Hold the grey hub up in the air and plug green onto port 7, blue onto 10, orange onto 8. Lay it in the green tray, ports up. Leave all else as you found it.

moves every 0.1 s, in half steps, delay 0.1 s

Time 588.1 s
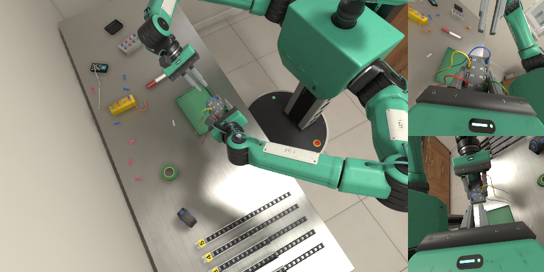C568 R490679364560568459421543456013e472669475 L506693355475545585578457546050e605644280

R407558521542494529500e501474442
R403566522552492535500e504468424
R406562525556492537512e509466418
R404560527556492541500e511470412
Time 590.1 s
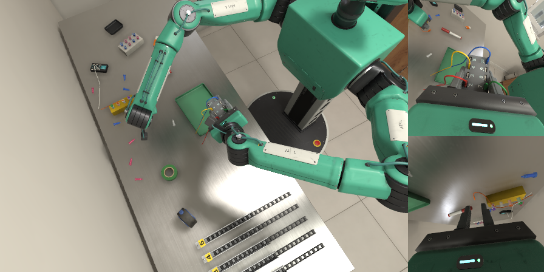C568 R428735380481576562404500470025e478667427 L506693355475545585578457546050e605644280

R499510512500500502491
R499522524
R498530532
R498532532
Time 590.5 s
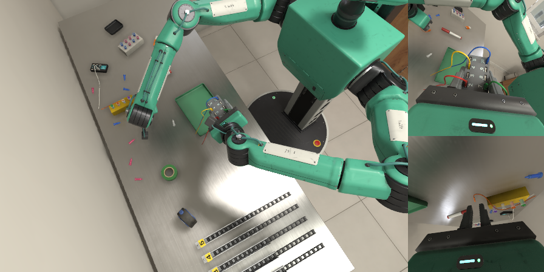C568 R428739383480576562404499470016e478668429 L506693355475545585578457546050e605644280

R496532526
R499530520
R499524512
R500516508
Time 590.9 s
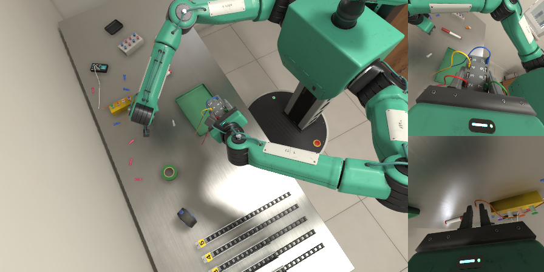C568 R427746388480576562404500470016e475671434 L506693355475545585578457546050e605644280

R502508504
hold
R502502502498500500484
hold
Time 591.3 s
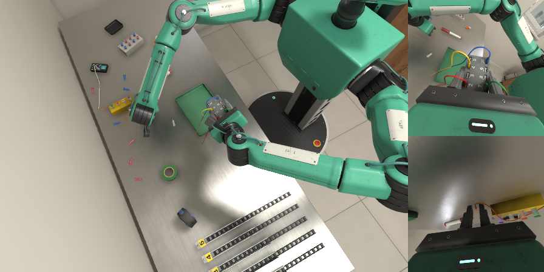C568 R427747388480576562404499470016e475672434 L506693355475545585578457546050e605644280

R500502502500500500500
hold
hold
hold
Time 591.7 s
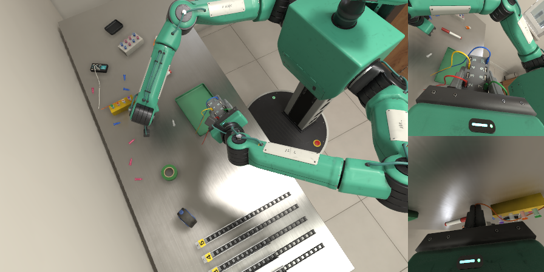C568 R427747388481576562404500471002e475672434 L506693355475545585578457546050e605644280

hold
hold
R496468502e504484494
R488432499e508468494
R478400495e513460489
